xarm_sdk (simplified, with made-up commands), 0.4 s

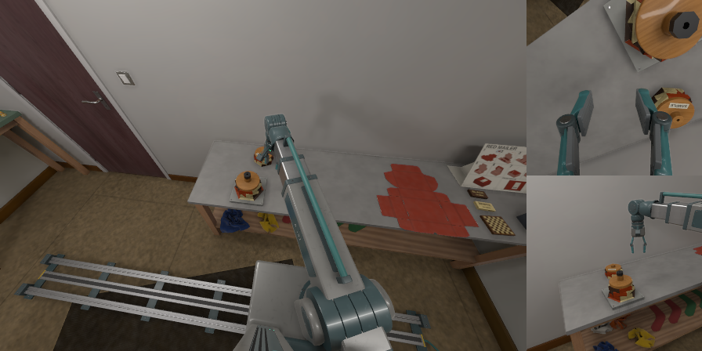R 587 212 254, 0 1 -100, 46 89 0, 50. Base. Camera 28 180 899, 60 8 -80, 14 -99 0
arm.set_servo_cartesian([587.3, 212.5, 254.1, 179.7, -0.1, 152.5])
arm.set_gripper_position(440)
base.move(0.0, 0.0, 0.0)

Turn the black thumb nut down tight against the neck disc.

arm.set_servo_cartesian([587.4, 210.9, 254.5, 180.0, 0.0, 152.7])
